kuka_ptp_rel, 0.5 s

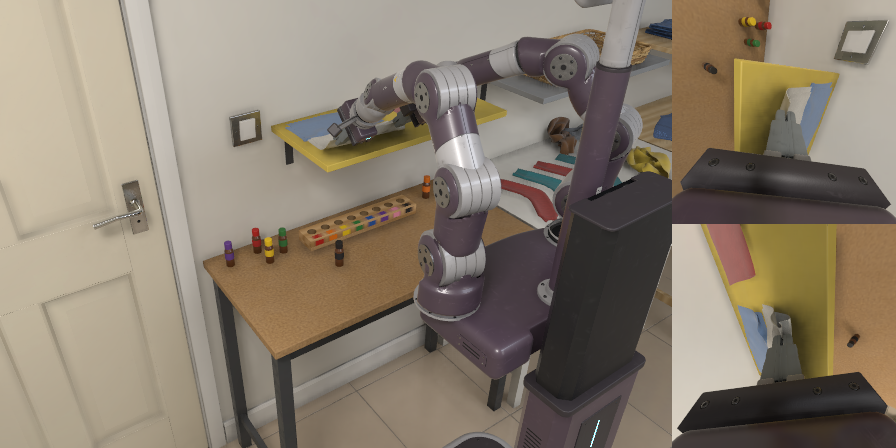R joints -22 -10 38 87 -37 26 -40, 535 -62 393, 71 1 -70, -70 0 -71, 2. L joints -13 -9 33 94 -27 20 -55, 537 119 391, 71 0 -71, 71 0 71, 2. Torso joints 712. Base. Camera -606 872 1027, 71 -45 -54, -55 -84 -2

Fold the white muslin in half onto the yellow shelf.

R: PTP_REL {A1 -1.27, A2 -5.63, A3 5.36, A4 3.20, A5 -6.79, A6 -2.03, A7 7.93}
R: GRIP(0.0)
L: PTP_REL {A1 -0.85, A2 -1.57, A3 -1.63, A4 7.71, A5 -9.36, A6 -3.95, A7 10.41}
L: GRIP(0.2)
SET_torso({t1 -1.6})
